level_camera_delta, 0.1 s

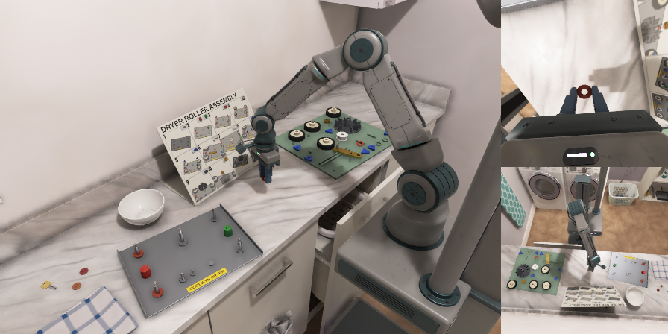R 26 736 956, 1 100 0, -49 0 87, 28. Base. Camera 821, -2 59 81, 100 4 0

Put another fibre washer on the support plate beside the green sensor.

R455500467500500500473 B500500500
